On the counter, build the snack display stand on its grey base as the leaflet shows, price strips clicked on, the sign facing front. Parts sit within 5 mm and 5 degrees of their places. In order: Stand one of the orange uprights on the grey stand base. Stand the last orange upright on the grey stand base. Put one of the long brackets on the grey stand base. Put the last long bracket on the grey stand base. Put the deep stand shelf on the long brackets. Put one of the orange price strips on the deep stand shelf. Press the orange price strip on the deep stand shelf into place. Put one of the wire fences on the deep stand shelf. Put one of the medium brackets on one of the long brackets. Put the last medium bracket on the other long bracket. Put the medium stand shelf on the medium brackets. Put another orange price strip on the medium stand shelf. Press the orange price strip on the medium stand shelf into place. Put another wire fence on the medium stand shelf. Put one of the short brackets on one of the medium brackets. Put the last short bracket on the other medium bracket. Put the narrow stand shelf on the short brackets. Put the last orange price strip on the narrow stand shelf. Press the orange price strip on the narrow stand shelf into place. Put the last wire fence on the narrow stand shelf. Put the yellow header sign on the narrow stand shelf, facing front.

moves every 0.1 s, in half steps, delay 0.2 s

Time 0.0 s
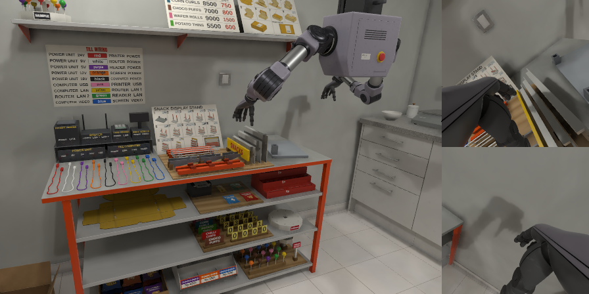C517 R696562769500600500462500593096t515488623i526605624m505606625r484606622l460602603e720544674 L537580633500600500538500407096t515512623i526395624m505394625r484394622l460398603e544521529

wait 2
Rr501490501l500498501
Rr504458494l505476507
Rr505437467l511447495
Rr503450447l512440467
Rr501479458l507463454
Rr500497480l501490466
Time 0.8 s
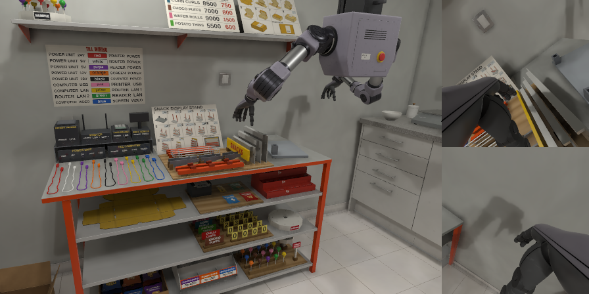C517 R696562769500600500462500593096t515488623i526605624m505606625r488561613l466574609e720544674 L537580633500600500538500407096t515512623i526395624m505394625r484394622l460398603e544521529

Rr500499493l499502485
Rr500500495l500501494
R499500499500496500500 L499502496500500503500
R499502496500490500500 L497506486499498510500
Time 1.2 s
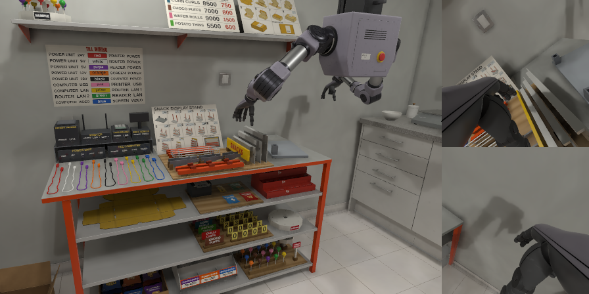C517 R696562769500600500462500593096t515488623i526605624m505606625r489539570l473538563e720544674 L537580633500600500538500407096t515512623i526395624m505394625r484394622l460398603e544521529

R499506493499484499500 L494508475499498518500
R499508490499478499500 L493508467499498524500
R496512487499472499500 L487506465499496527500
R496516482499468499500 L487504462497494531500
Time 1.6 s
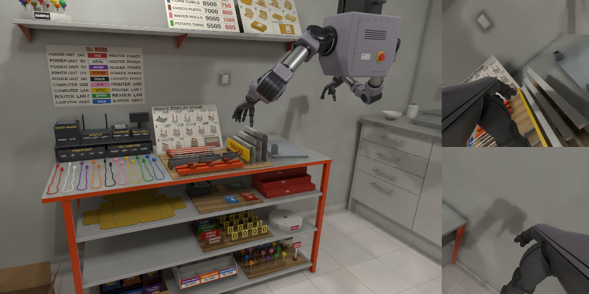C517 R695563769501600500456500590096t515488623i526605624m505606625r489540566l473538560e721544674 L536581631494600500539502408096t515512623i526395624m505394625r484394622l460398603e549524527

R497520477499466499500 L489500460497494534500
R499524476500466500500 L490496462496494535500
R496528473499466501500t500503501i500497501m500496500 L487492465496494535500
R496530470499466501500t500507501i499493501m500493500 L490490465494494534500
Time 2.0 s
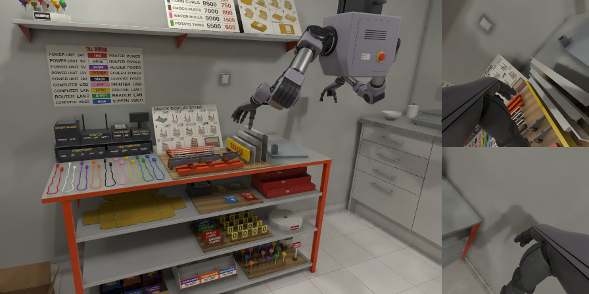C517 R695566765502600499437502578096t515488623i526605624m505606625r489540566l473538560e725544673 L533581623472596497541509409096t515512623i526395624m505394625r484394622l460398603e562529521

R499532467500466500500t500510501i499490501m500490500 L493488467491492534500
R499536465500468500500t500511500i499490500m500490500 L493484470491492534500
R500536466499470499500t500510500i499491500m500489500 L497482472491492534500
R499532467497474500500t500510500i499490500m500489500 L496480473491492534500
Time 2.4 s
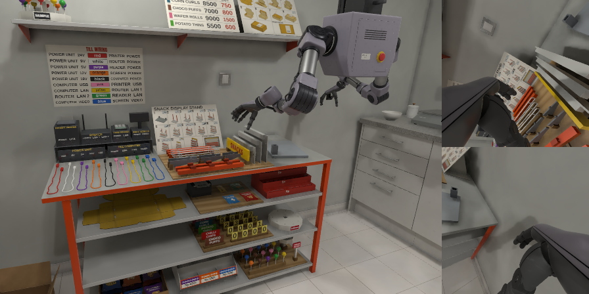C517 R694572759502600500420502560089t515495624i525598626m505599625r489540566l473538560e729544670 L530579615450586491542515410096t515512623i526395624m505394625r484394622l460398603e578534518

R500528472499478501500t500511500i499490500m500489500 L501482476489490534500
R504522479499484501500t500511500i499490500m500489500 L506480480489492531500
R501514487499490501500t500511500i499490500m500489500 L506482483489494528500
R499506493t500510500i499490500m500489500 L504482487491494525500
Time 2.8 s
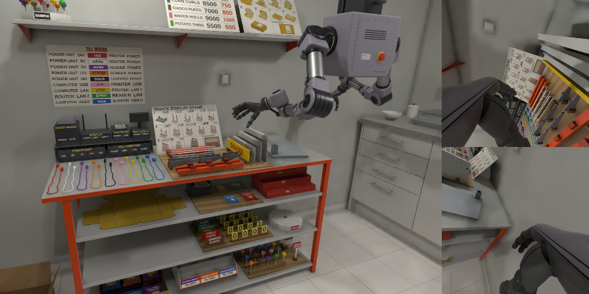C517 R694579752502600499410502543062t515508624i524585626m505585625r489540566l473538560e732545667 L529574609431570482543519412096t515512623i526395624m505394625r484394622l460398603e593538519

Rt500510500m500490500 L506486492493496521500
Rt500508500i499494500m500495500 L507490493494498514500
Rt500503500i500495500m500497500 L503492494496498510500
Rt500499500i500498500
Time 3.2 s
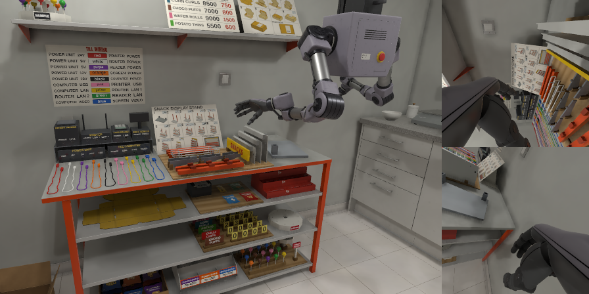C517 R694581750502600499408502539037t515521624i523573626m505571625r489540566l473538560e733545666 L530570606421555474543521412096t515512623i526395624m505394625r484394622l460398603e602540521

Rt500506499i500495499m500495499r500500499l500500499
Rt500501500i500499500m500499500
Rm500501500
Rt500499500i500501500m500502500 B500501502
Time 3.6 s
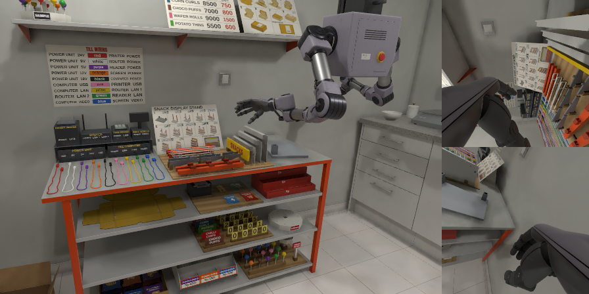C517 R694581750502600499408502539029t515525624i522568626m505568625r489540566l473538560e733545666 L530569605419551473543521412096t515512623i526395624m505394625r484394622l460398603e604540521

Rr500500501l500500501 B501502507
L500500500 B502505514
B503508521
B504511528
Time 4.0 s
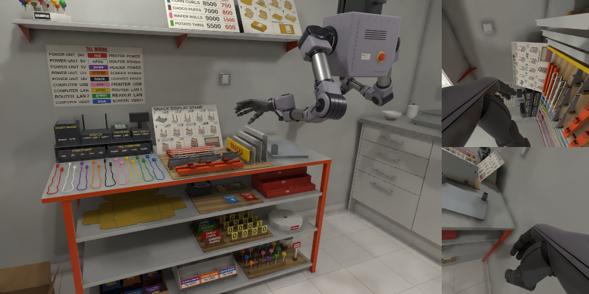C517 R693581750502600499408502539027t515526624i522568625m505568625r489540566l473537559e732545666 L530569604419551472544521413096t515512623i526395624m505394625r484394622l460398603e604540520

B504513535
B505515542
B506517548
B506519554
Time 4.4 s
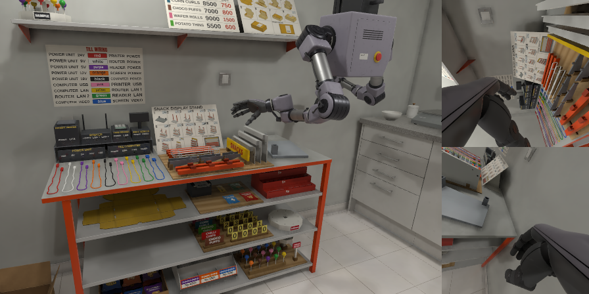C517 R676581753502600499405502532027t515526624i522568625m505568625r489540566l473538560e722545672 L525569595421551466550521416096t515512623i526395624m505394625r484394622l460398603e606540517

B507522559
B507524565
B508525569
B508526573
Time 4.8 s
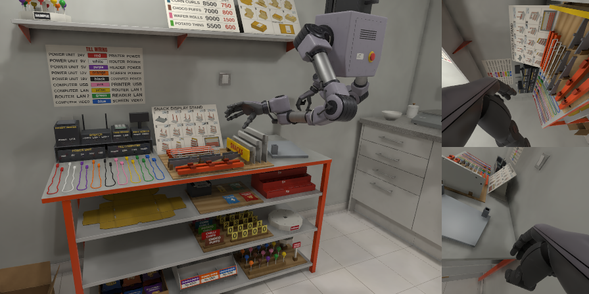C517 R643581754502600499401502517027t515526624i522568625m505568625r489540566l473538560e701545681 L518569574427552454562521425096t515512623i526395624m505394625r484394622l460398603e609540509

B509528577
B509529579
B509531582
B509532586
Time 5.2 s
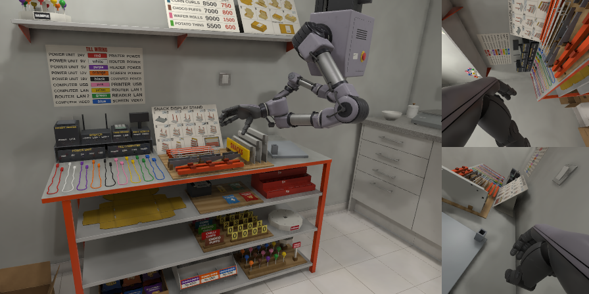C517 R597581746502600500400502495027t515526624i522568625m505568625r489540566l473538560e669545687 L513569545439552440577521440096t515512623i526395624m505394625r484394622l460398603e616540501

B509532587
B509532588
B509532587
B509532588
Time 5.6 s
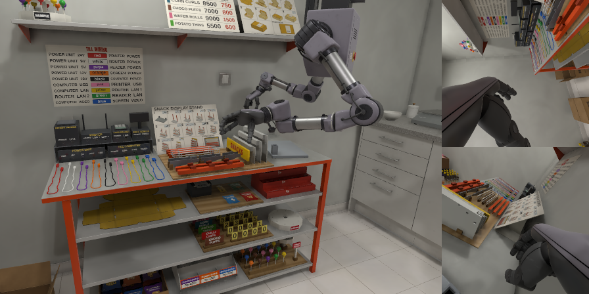C517 R548581726502600500404502471027t515526624i522568625m505568625r489540566l473538560e632545686 L515569509455552427589521460096t515512623i526395624m505394625r484394622l460398603e627540492

B510532587
B509531584
B509530583
B509530581
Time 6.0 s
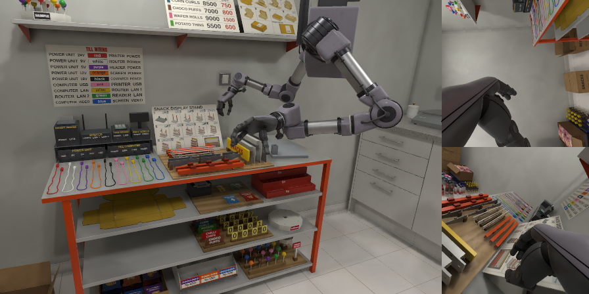C517 R504581693502600501415502448027t515526624i522568625m505568625r489540566l473538560e595545676 L527569475475552418596521484096t515512623i526395624m505394625r484394622l460398603e639540487

B509529579
B508528575
B507525569
B507524566
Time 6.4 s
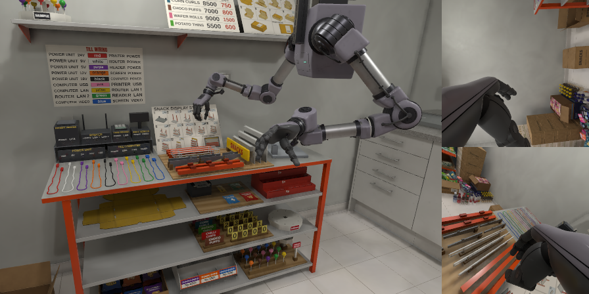C517 R471581653502600501429502429027t515526624i522568625m505568625r489540566l473538560e564545658 L545569447495552414597521507096t515512623i526395624m505394625r484394622l460398603e651540484

B507521559
B507520555
B506517548
B505515542
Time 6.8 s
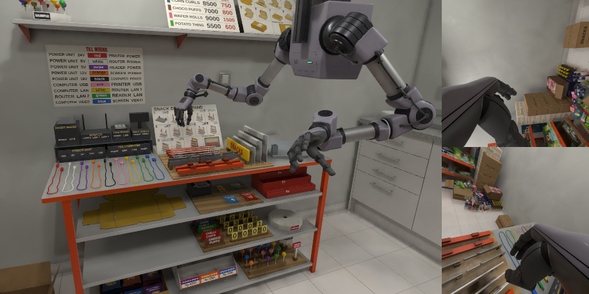C517 R453581616502600502444502417027t515526624i522568625m505568625r489540566l473538560e543545638 L565569428512552415594521526096t515512623i526395624m505394625r484394622l460398603e662540485

B504513536
B504511529
B503508522
B502505515
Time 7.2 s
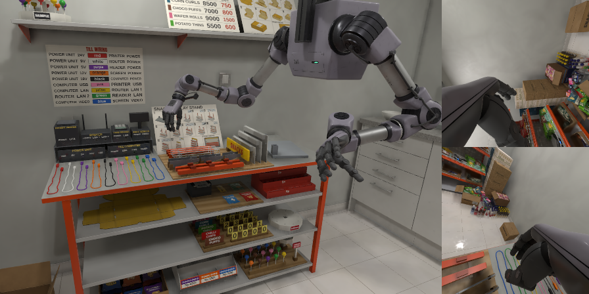C517 R444581589501600502455502411027t515526624i522568625m505568625r489540566l473538560e531545623 L580569417522552417590521538096t515512623i526395624m505394625r484394622l460398603e668540486

B501503508
hold
hold
hold
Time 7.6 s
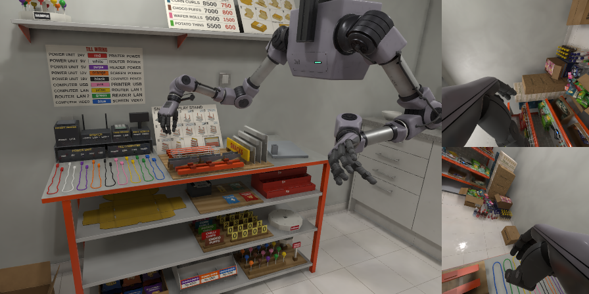C517 R442581579501600502460502409027t515526624i522568625m505568625r489540566l473538560e527545617 L585569414526551418588521542096t515512623i526395624m505394625r484394622l460398603e671540487

hold
hold
R510510499500494500500
R521520499500486500500
R535534499500480500500
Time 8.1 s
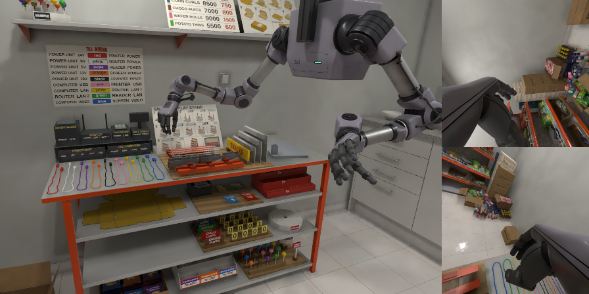C517 R442581579501600502460502409027t515526624i522568625m505568625r489540566l473538560e527545617 L585569414527551418588521542096t515512623i526395624m505394625r484394622l460398603e671540487

R545544500500474500500
R557556503499470499500
R564560504499466499500
R569564507497464500500
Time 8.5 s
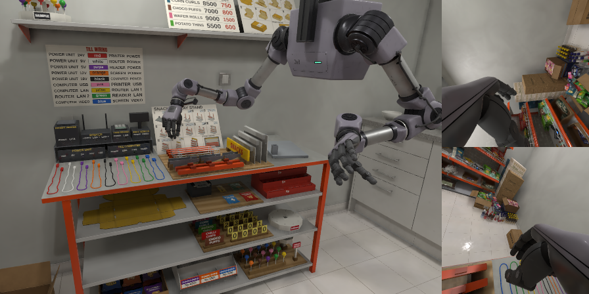C517 R449587579501600502472502404027t515526624i522568625m505568625r489540566l473538560e531547619 L585569414527551418588521542096t515512623i526395624m505394625r484394622l460398603e670540487

R571562509497464500500
R575560513500464500500
R572554513500466500500
R571548514499466499500
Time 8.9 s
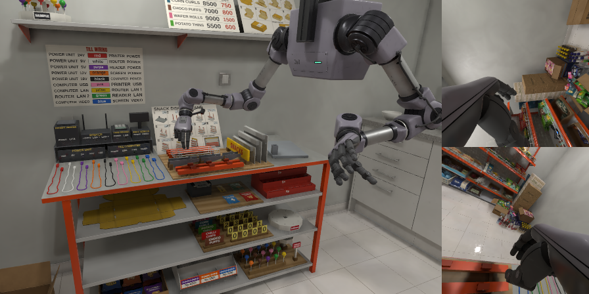C517 R463600581500600501497501400027t515526624i522568625m505568625r489540566l473538560e539549622 L585569414527551418588521542096t515512623i526395624m505394625r484394622l460398603e670540487

R565542514499466499500
R558534513499470499500
R547528510497476500500
R534522509499480501500
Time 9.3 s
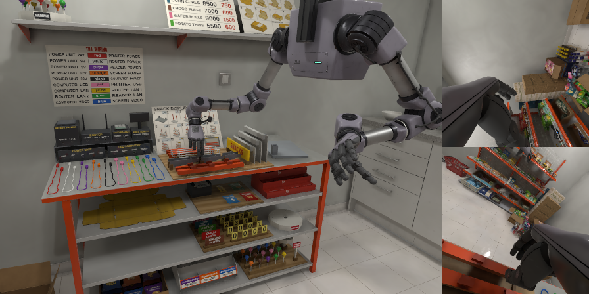C517 R478611584500600501522501403027t515526624i522568625m505568625r489540566l473538560e546551624 L585569414527551418588521542096t515512623i526395624m505394625r484394622l460398603e671540487

R525516506500486500500
R514508503499492499500
hold
hold
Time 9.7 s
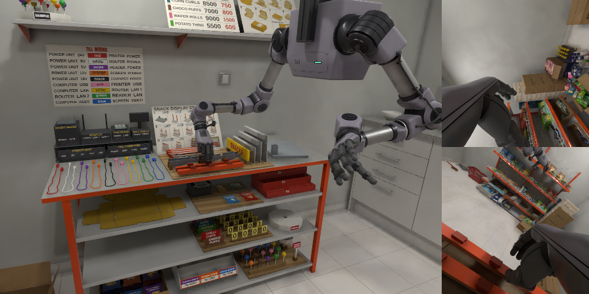C517 R486616586500600499537500407027t515526624i522568625m505568625r489540566l473538560e550551625 L585569414527551418588521542096t515512623i526395624m505394625r484394622l460398603e671540487

hold
hold
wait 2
R500518497503500500500
R503534494
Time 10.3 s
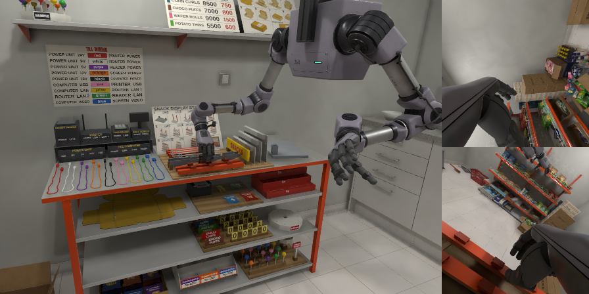C517 R486616586500600499538499407027t515526624i522568625m505568625r489540566l473538560e550551625 L585569414527551418588521542096t515512623i526395624m505394625r484394622l460398603e671540487

R503542494
R501542499
R500540500
R500534500
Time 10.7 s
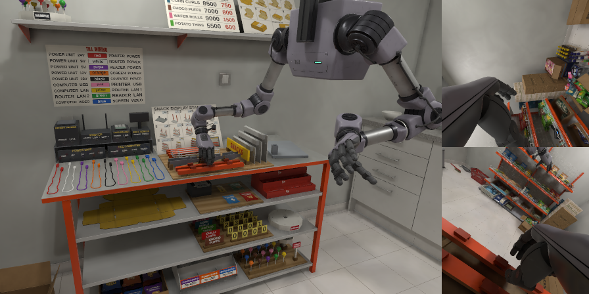C517 R487622585500600500538500407027t515526624i522568625m505568625r489540566l473538560e550553621 L585569414527551418588521542096t515512623i526395624m505394625r484394622l460398603e671540487

R500520500501500501500
hold
R500502500
Rt500501500i500498500m500499500
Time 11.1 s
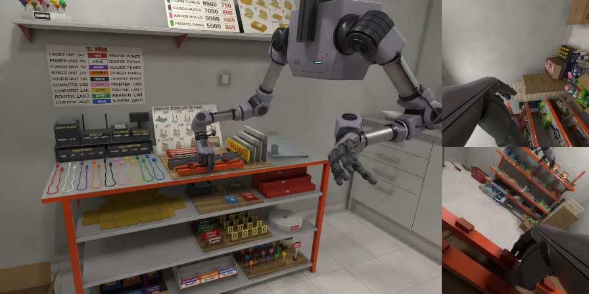C517 R486629585500600500538500407027t515526624i522568625m505568625r489540566l473538560e549555617 L585569414527551418588521542096t515512623i526395624m505394625r484394622l460398603e671540487

Rt500504500i500495500m500496500
hold
Rt500504500i500495500m500496500
Rt500498500i500495500m500496500
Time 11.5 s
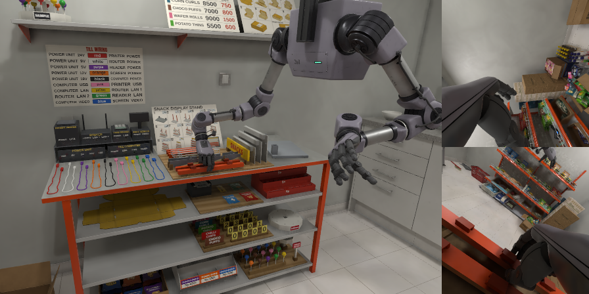C517 R486629585500600500538500407024t515527624i522566625m505567625r489540566l473538560e549555616 L585569414527551418588521542096t515512623i526395624m505394625r484394622l460398603e671540487

R500500500i500495500m500496500
Ri500500499m500496500
Rm500495500
Ri500501500m500495500
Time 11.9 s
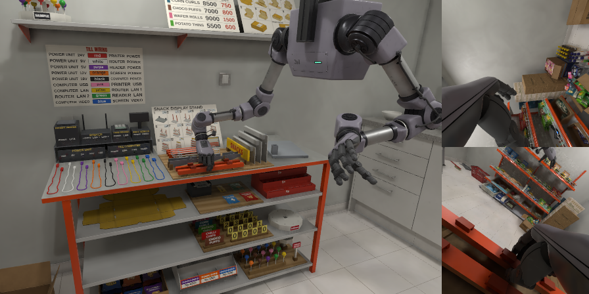C517 R486629585500600500538500407019t515527624i522561626m505562625r489540566l473538560e549555616 L585569414527551418588521542096t515512623i526395624m505394625r484394622l460398603e671540487

Rt501510498i500495499m500497498r500500499l500500499
Rt502528491i499486496m500490494r500500497l500500498
Rt505542481i498479491m500483489l500500497
Rt506543478i498478490m500480488r500500497
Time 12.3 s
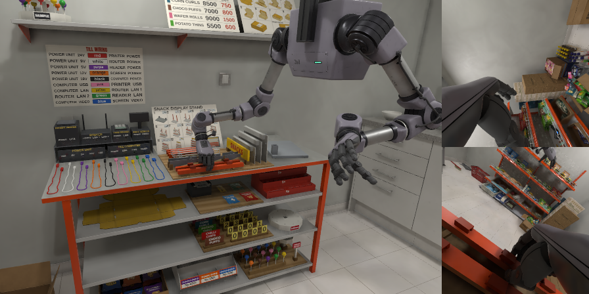C517 R486629585500600500538500407018t515526624i522560625m505558625r489540566l473538560e549555616 L585569414527551418588521542096t515512623i526395624m505394625r484394622l460398603e671540487

R499498501t506543478i498477490m500478488r500500497l500500498
Ri498476489r500500497l500500498
R500500503r500500497l500500498
Rr500500497l500500498
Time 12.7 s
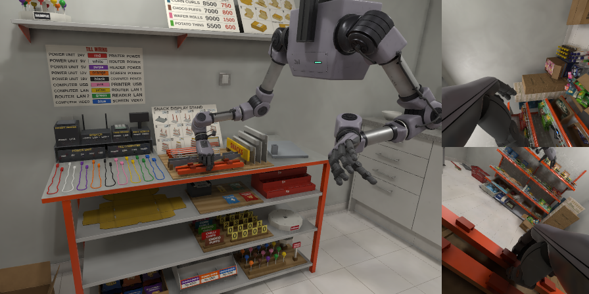C517 R486629585500600500538500407014t515530624i521559625m505559625r489540562l473538557e549555616 L585569414527551418588521542096t515512623i526395624m505394625r484394622l460398603e671540487

R500500503
Rt507543477r500501498l500501498
hold
hold
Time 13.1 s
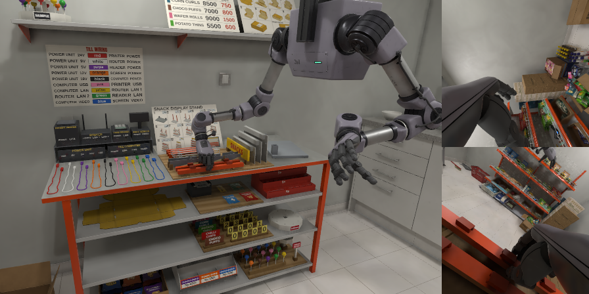C517 R486629586500600500538500407014t515530624i521558625m505558625r489540559l473538554e549555617 L585569414527551418588521542096t515512623i526395624m505394625r484394622l460398603e671540487

R500484500r500501498l500501498
R500466500
R500456500
R499454501
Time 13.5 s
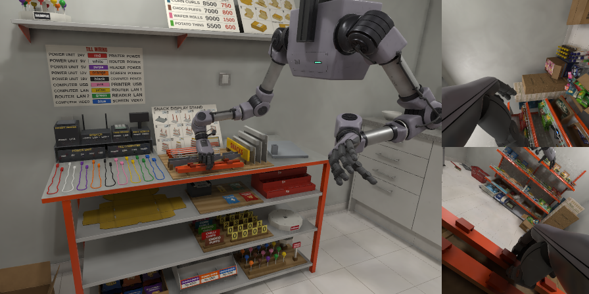C517 R486627586500600500538500407013t515530624i521558625m505558625r488542556l473539552e549555617 L585569414527551418588521542096t515512623i526395624m505394625r484394622l460398603e671540487

R497454508506496503500
R494452520510492507500
R490450535516486513500
R489450545520482517500
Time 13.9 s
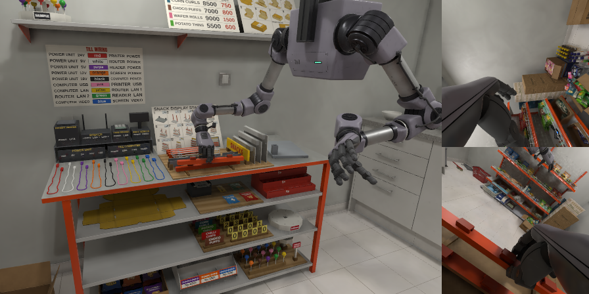C517 R486617587498600503539504408013t515530624i521558625m505558625r488542556l472539551e550553623 L585569414527551418588521542096t515512623i526395624m505394625r484394622l460398603e671540487

R486450551525482520500
R486450554527482521500
R484452555527482521500
R484452555528482520500
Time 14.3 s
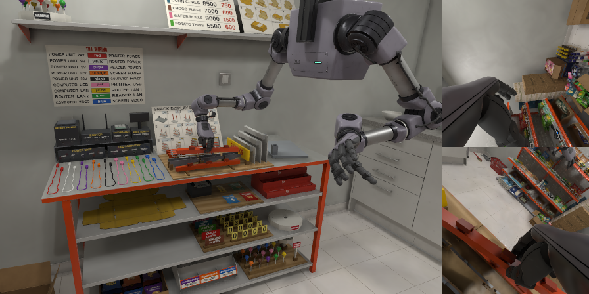C517 R483607597484597517548523416013t515530624i521558625m505558625r488542556l472539551e552548631 L585569414526551418588521542096t515512623i526395624m505394625r484394622l460398603e671540487

R484452555528482520500
R484452555528482520500
R483450554527480521500
R482450549527480521500
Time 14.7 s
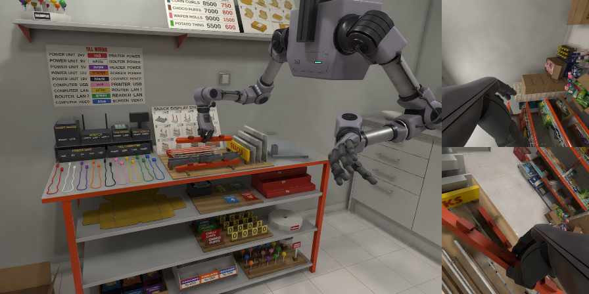C517 R479597609466589532553546429013t515530624i521558625m505558625r488542556l472539551e553542639 L585569414526551418588521542096t515512623i526395624m505394625r484394622l460398603e671540487

R482452547527482521500
R482454544527480518500
R482458538524482516500
R482464530520484514500
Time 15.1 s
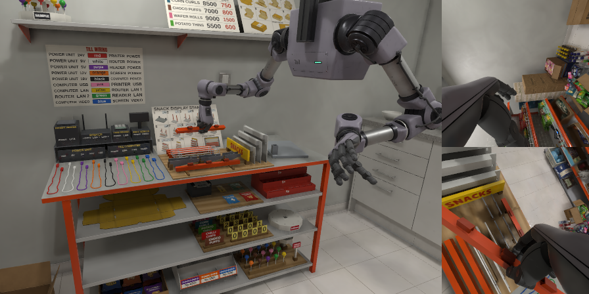C517 R474586620448575541553566447013t515530624i521559625m505558625r488542556l472539551e553534648 L585569414526551418588521542096t515512623i526395624m505394625r484394622l460398603e671540487

R486472523514486511500
R490480516511490509500
R494488511507494504500
hold
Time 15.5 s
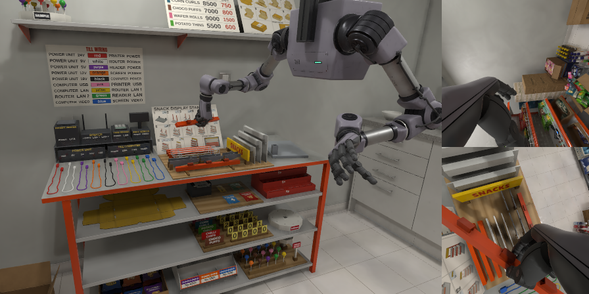C517 R470579626436564544552577463013t515530624i521559625m505558625r488542556l472539551e553526654 L585569414527551418588521542096t515512623i526395624m505394625r484394622l460398603e671540487

hold
hold
B499500499
B495499492
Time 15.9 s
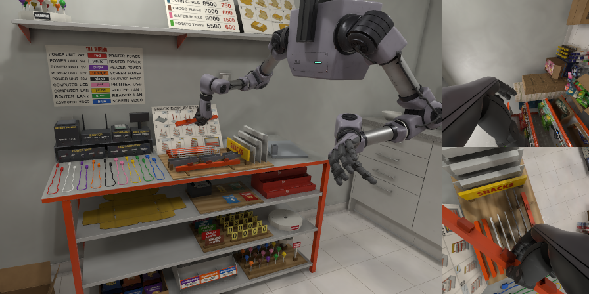C517 R469578626435562544551578465013t515530624i521559625m505558625r488542556l472539551e553524655 L585569414527551418588521542096t515512623i526395624m505394625r484394622l460398603e671540487

B486497479
B476494464
B465492450
B458492439
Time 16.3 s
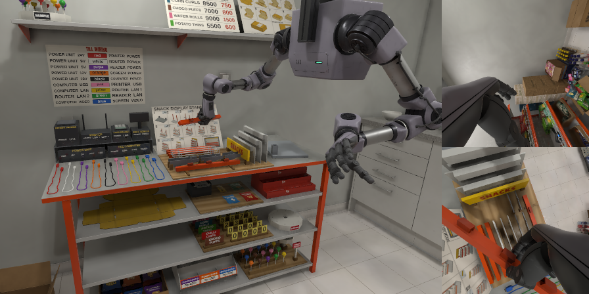C517 R476578633437562546550578463013t515530624i521559625m505558625r488542556l472539551e557525657 L583568416523551417590521539096t515512623i526395624m505394625r484394622l460398603e671540486

B453492431
B450491426
B449491425
Rt506542478i498475488m500479489r500501500l500501500 B450491426
